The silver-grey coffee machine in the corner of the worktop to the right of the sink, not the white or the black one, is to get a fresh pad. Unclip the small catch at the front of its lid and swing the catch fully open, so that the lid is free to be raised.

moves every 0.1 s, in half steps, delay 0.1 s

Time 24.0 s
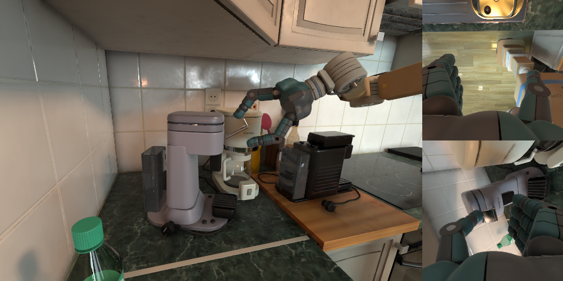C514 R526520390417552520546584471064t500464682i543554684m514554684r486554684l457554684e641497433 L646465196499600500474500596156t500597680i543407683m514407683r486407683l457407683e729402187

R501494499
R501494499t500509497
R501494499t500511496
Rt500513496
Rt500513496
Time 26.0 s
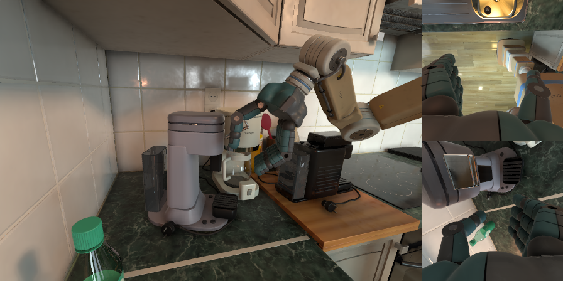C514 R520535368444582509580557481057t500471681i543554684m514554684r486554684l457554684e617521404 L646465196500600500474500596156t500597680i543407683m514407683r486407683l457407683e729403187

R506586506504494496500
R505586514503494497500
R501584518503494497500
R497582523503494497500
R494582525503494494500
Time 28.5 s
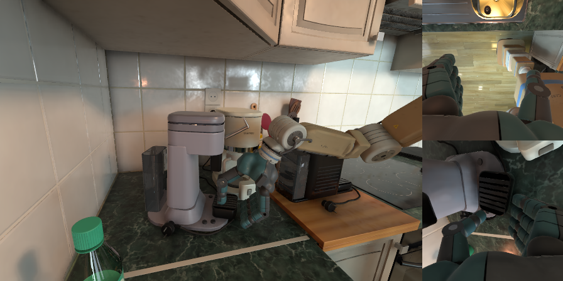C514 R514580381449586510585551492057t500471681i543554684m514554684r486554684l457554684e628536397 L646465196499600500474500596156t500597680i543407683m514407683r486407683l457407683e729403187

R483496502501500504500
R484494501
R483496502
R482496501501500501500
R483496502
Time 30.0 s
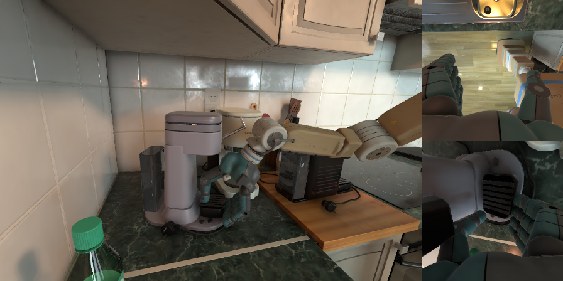C514 R502580383447584510584554493059t500471681i543556683m514556683r486556683l457556683e619533391 L646465196500600500474500596156t500597680i543407683m514407683r486407683l457407683e729402187

Ri500494500m500494500r500495500l500495500
Ri500496500m500496500
Ri500499500m500499500r500499500l500499500
Ri500502500m500502500r500502500l500503500
Ri500505500m500505500r500505500l500505500
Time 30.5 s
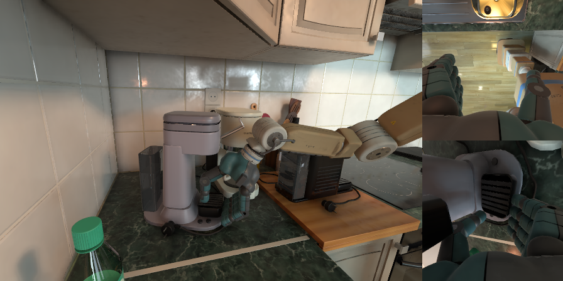C514 R501580383446584510584555494054t500471681i543551684m514551684r486551684l457551684e619533391 L646465196500600500474500596156t500597680i543407683m514407683r486407683l457407683e729402187

R499496501i500507500m500507500r500507500l500507500
R493496501i500507500m500507500r500507500l500507500
R484496501500498500500
R477498502501496501500i500501500m500501500r500501500l500501500
R467498503i500494500m500494500r500494500l500494500
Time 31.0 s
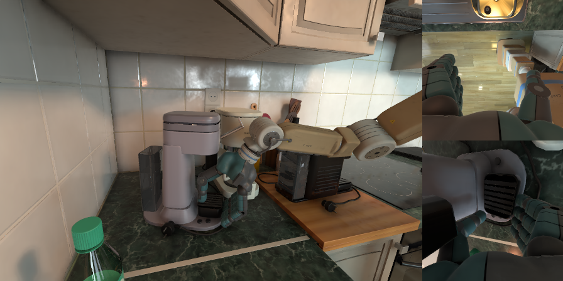C514 R499580383446584510584554494064t500471681i543561683m514561683r486561683l457561683e617533390 L646465196499600500474500596156t500597680i543407683m514407683r486407683l457407683e729403187

R460500505500496506500i500487500m500487500r500487500l500487500
R457500505i500482500m500482500r500482500l500482500
R462498506498496504500i500483499m500483499r500483499l500483499
R469494505500494503500
R476492504501496504500i500499500m500499500r500499500l500499500
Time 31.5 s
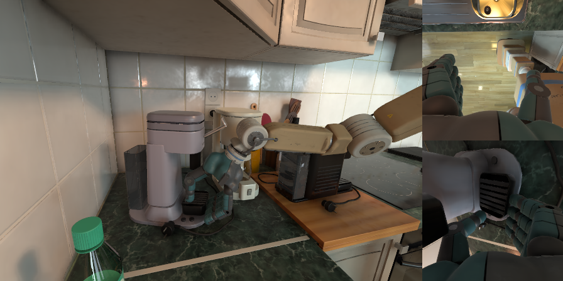C514 R489581384445583509583555496047t500471681i543544683m514544683r486544683l457544683e610528386 L645465196500600500474500596156t500597680i543407683m514407683r486407683l457407683e729402187

R480492502i500512501m500512501r500512501l500512501
R484496501500498503500i500518501m500518501r500518501l500518501
R490498501i500518500m500518500r500518500l500518500
Ri500517499m500517499r500517499l500517499
Ri500510499m500510499r500510499l500510499
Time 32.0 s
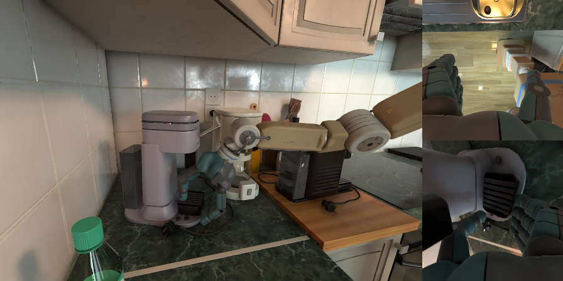C514 R484580385444582508583556498064t500471681i543561684m514561684r486561684l457561684e605525383 L646465196499600500474500596156t500597680i543407683m514407683r486407683l457407683e729403187

Ri500496500m500496500r500496500l500496500
Ri500489500m500489500r500489500l500489500
R504494499i500489500m500489500r500489500l500489500
Ri500493500m500493500r500493500l500493500
Ri500494500m500494500r500494500l500494500
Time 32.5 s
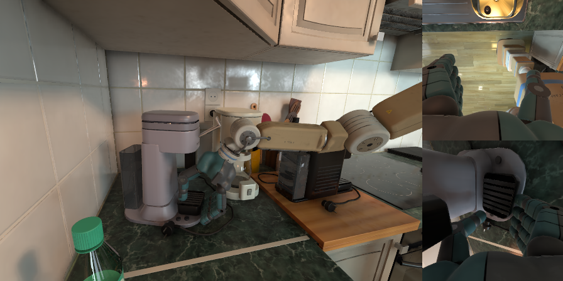C514 R484580385444582508582557498060t500471681i543557683m514557683r486557683l457557683e605525384 L646465196499600500474500597156t500597680i543407683m514407683r486407683l457407683e729403187

Ri500493501m500493501r500493501l500493501
Ri500493501m500493501r500493501l500493501
Ri500494501m500494501r500494501l500494501
Ri500497501m500497501r500497501l500497501
Ri500501500m500501500r500501500l500501500
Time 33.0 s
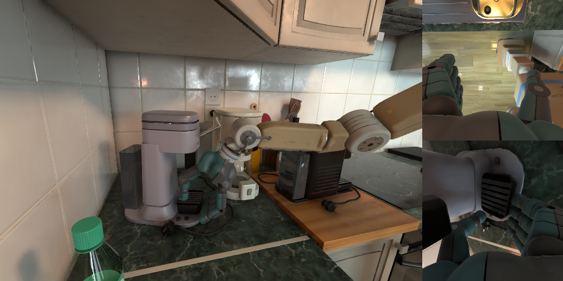C514 R485580385444583508583556497054t500471681i543551684m514551684r486551684l457551684e605525384 L646465196499600500474500597156t500597680i543407683m514407683r486407683l457407683e729403187

R499496499i500504499m500504499r500504499l500504499
Ri500507498m500507498r500507498l500507498
Ri500508498m500508498r500508498l500508498
R509494497i500506498m500506498r500506498l500506498
R520492492500498500500i500500499m500500499r500500499l500500499
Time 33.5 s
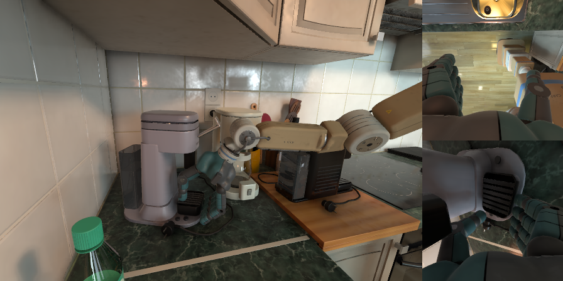C514 R484580385444582508582556498062t500471681i543558683m514558683r486558683l457558683e605525384 L645465196500600500474500596156t500597680i543407683m514407683r486407683l457407683e729403187

R527488482500496503500i500496501m500496501r500496501l500496501
R528480465498494504500
R522476451498490504500i500497501m500497501r500497501l500497501
R513476441498486507500i500498501m500498501r500498501l500498501
R504482435497486511500
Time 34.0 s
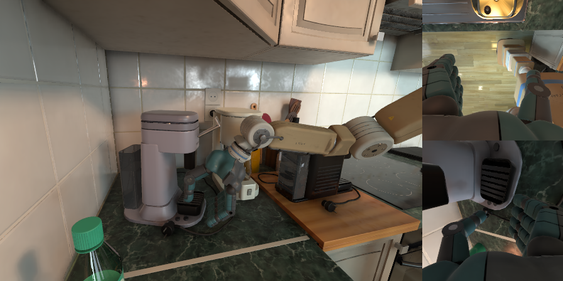C514 R489577378441581505581559501059t500471681i543556683m514556683r486556683l457556683e611530386 L646465196500600500474500596156t500597680i543407683m514407683r486407683l457407683e729403187

R496490435494486517500
R486498439491486520500
R472502444492488521500
R464506454494490520500
R461506462495494518500
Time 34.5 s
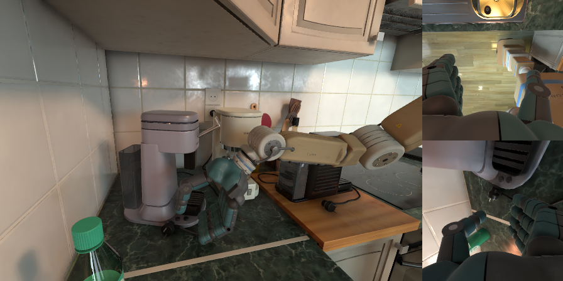C514 R485576360429570492569572508058t500471681i543554684m514554684r486554684l457554684e615535381 L646465196499600500474500596156t500597680i543407683m514407683r486407683l457407683e729403187

R467506471495498515500
R478506482495500513500
R489508491497502508500
R496502498
R500496500
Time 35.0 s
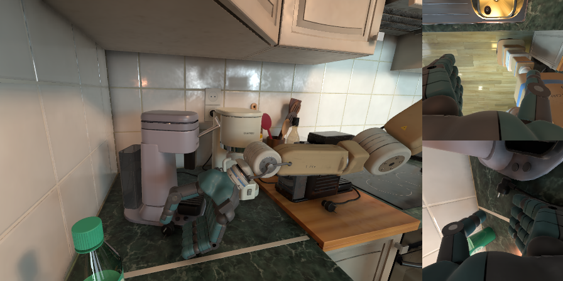C514 R478578354422561489561579507058t500471681i543554684m514554684r486554684l457554684e613536375 L646465196499600500474500596156t500597680i543407683m514407683r486407683l457407683e729403187

hold
R503496500
hold
hold
R501498501
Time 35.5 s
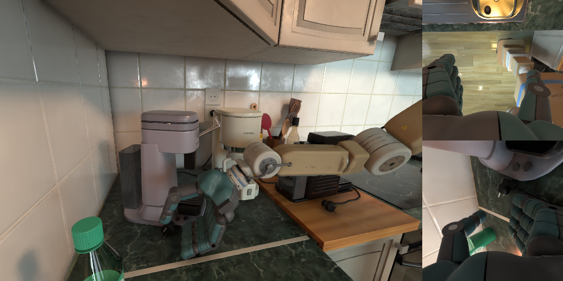C514 R477578354422561489561579507058t500471681i543554684m514554684r486554684l457554684e612536375 L646465196500600500474500596156t500597680i543407683m514407683r486407683l457407683e729403187

hold
hold
R494500508
R486502514
R480502514
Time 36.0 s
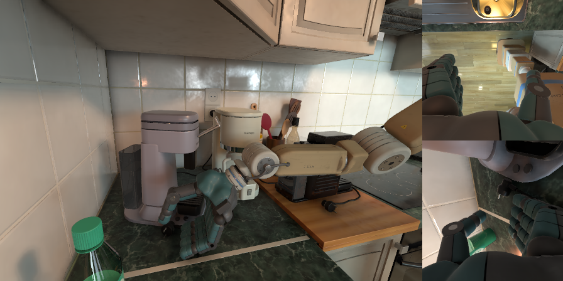C514 R476579355422561489561579506058t500471681i543554684m514554684r486554684l457554684e611535374 L646465196499600500474500596156t500597680i543407683m514407683r486407683l457407683e729403187

R477500511
R474498505
R476496501
R476496498
R476496498
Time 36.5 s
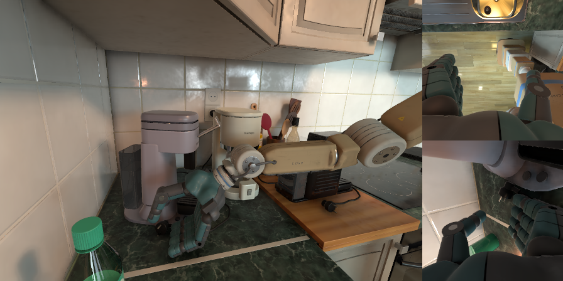C514 R468580357422561489561579506058t500471681i543554684m514554684r486554684l457554684e604529371 L646465196499600500474500596156t500597680i543407683m514407683r486407683l457407683e729403187

R476494498
R479494498
R486494500
R493494501
R500494500
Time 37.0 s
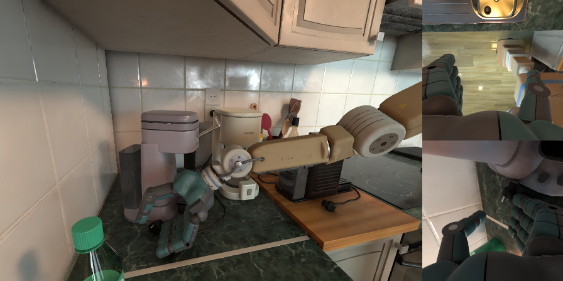C514 R461580356422561489561579506058t500471681i543554684m514554684r486554684l457554684e596521366 L646465196499600500474500596156t500597680i543407683m514407683r486407683l457407683e729403187

hold
hold
hold
hold
hold
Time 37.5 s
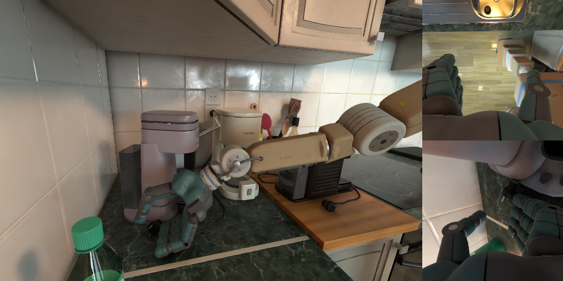C514 R461580356422561489561579506058t500471681i543554684m514554684r486554684l457554684e594519365 L646465196500600500474500596156t500597680i543407683m514407683r486407683l457407683e729403186

R508494500
R508492500
hold
hold
hold
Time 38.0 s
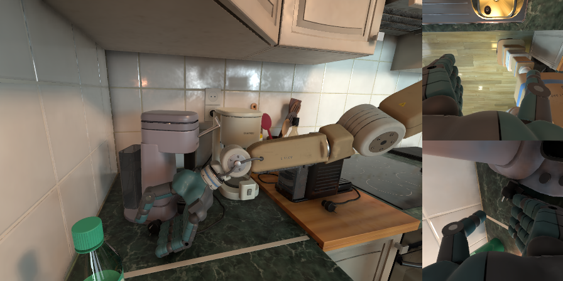C514 R461580356422561489561579506058t500471681i543554684m514554684r486554684l457554684e595520365 L646465196500600500474500596156t500597680i543407683m514407683r486407683l457407683e729403186

hold
R519486493500502497500t500481500i500491500m500491500r500491500l500491500
R534478490500502494500t500475500i500497500m500497500r500497500l500497500
R548468487502504493500t500472500i500504500m500504500r500504500l500504500
R554456484502506490500t500474499i500512500m500512500r500512500l500512500
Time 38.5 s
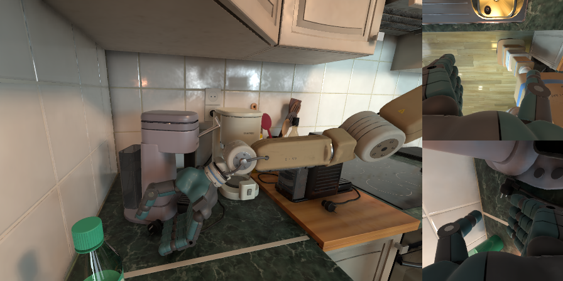C514 R466577355423564491563577506068t500456681i543550684m514550684r486550684l457550684e599524368 L646465196500600500474500596156t500597680i543407683m514407683r486407683l457407683e729403186

R557446482502506490500t500476499i500516500m500516500r500516500l500516500
R556442483502506490500t500477499i500518500m500518500r500518500l500518500
R556440483502506490500t500478499i500518499m500518499r500518499l500518499
R550438483502504490500t500481500i500515500m500515500r500515500l500515500
R543444487500504492500t500481500i500513500m500513500r500513500l500513500
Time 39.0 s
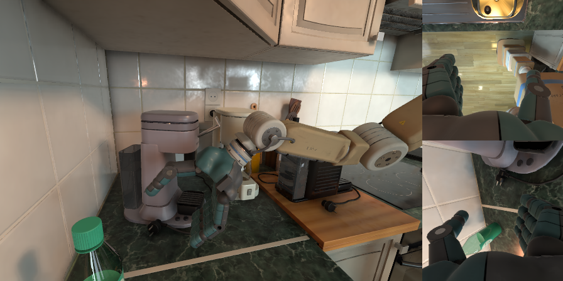C514 R481563350429570496570571503123t500425681i543574684m514574684r486574684l457574684e608532373 L646465196500600500474500596156t500597680i543407683m514407683r486407683l457407683e729403187

R536450488499502493500t500485501i500512501m500512501r500512501l500512501
R530462491500502494500
R521472493t500494500i500507500m500507500r500507500l500507500
R511484497500500497500t500495499i500506499m500506499r500506499l500506499
hold
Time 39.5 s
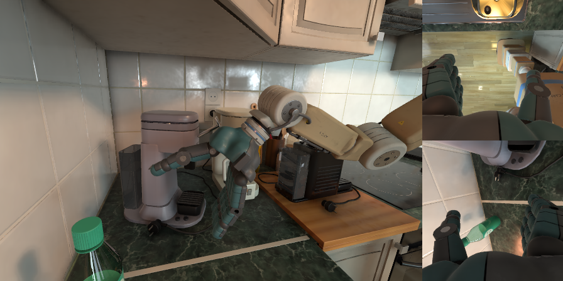C514 R489553348432573498573568502156t500407681i543590684m514590684r486590684l457590684e609533375 L646465196500600500474500596156t500597680i543407683m514407683r486407683l457407683e729403187

hold
hold
hold
R503496500
R501498499
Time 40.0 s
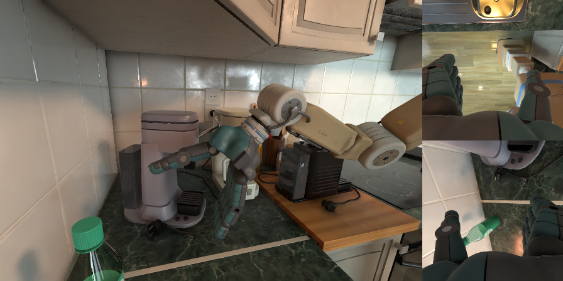C514 R489553348433574498574567502156t500403680i543593683m514593683r486593683l457593683e608532375 L646465196500600500474500596156t500597680i543407683m514407683r486407683l457407683e729403187

R500498500
hold
hold
hold
hold
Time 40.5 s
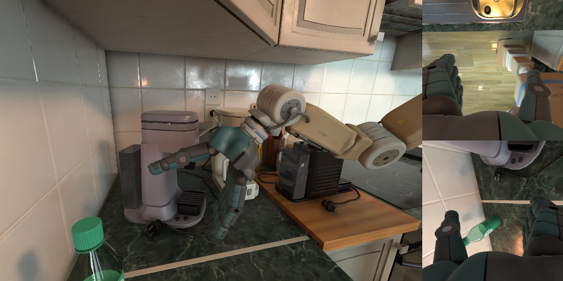C514 R488553348433574498574567502156t500403680i543593683m514593683r486593683l457593683e608532375 L646465196500600500474500596156t500597680i543407683m514407683r486407683l457407683e729403187

hold
hold
hold
hold
hold
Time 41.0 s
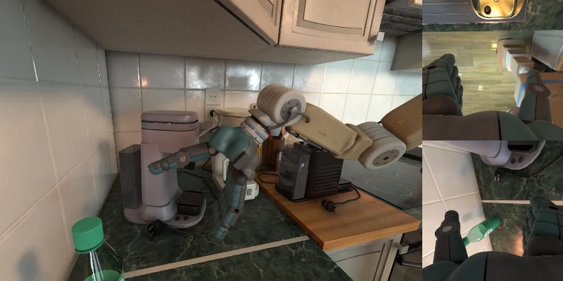C514 R488553348433574498574567502156t500403680i543593683m514593683r486593683l457593683e608532375 L646465196499600500474500596156t500597680i543407683m514407683r486407683l457407683e729403187

hold
hold
hold
hold
hold
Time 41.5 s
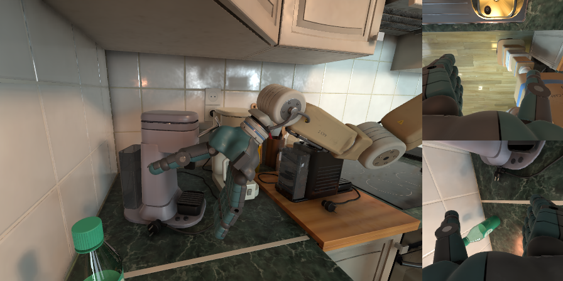C514 R488553348433574498574567502156t500403680i543593683m514593683r486593683l457593683e608532375 L646465196500600500474500596156t500597680i543407683m514407683r486407683l457407683e729403187

hold
hold
hold
hold
hold
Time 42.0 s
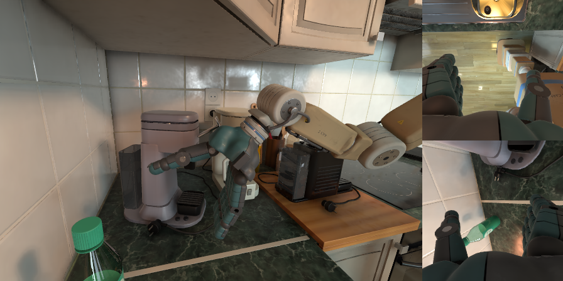C514 R488553348433574498574567502156t500403680i543593683m514593683r486593683l457593683e608532375 L646465196500600500474500596156t500597680i543407683m514407683r486407683l457407683e729403187

done
